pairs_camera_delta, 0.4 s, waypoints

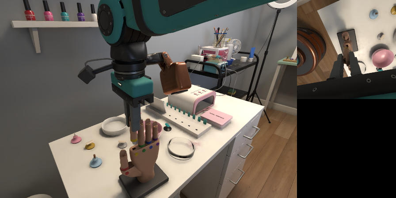R -38 60 375, 1 91 42, -55 -34 76, 15. Camera 435, -1 -91 -42

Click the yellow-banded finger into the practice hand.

position x=-1 y=+20 z=+12 rotation rx=+0.0 ry=+0.1 rz=+0.1 grip=-15
